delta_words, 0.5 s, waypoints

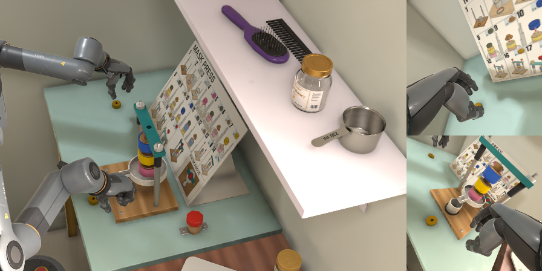R -136 1268 1076, 0 100 0, 72 0 69, 29, tips 16 24 123, 26 70 125, 6 69 124, -13 40 67. L -167 1260 1532, 0 100 -1, -65 0 -76, 38, tips 17 -20 124, 26 -74 125, 6 -74 125, -13 -40 67. Base. Camera 1350, 5 68 73, 100 -8 0

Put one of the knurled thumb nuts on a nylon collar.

R right 0 open 1t500501500i500500500m500500500r500501500 L left 17 down 56 away 41 ccw 10 close 1t500500500i500501500m500500500r500501499 B500500500
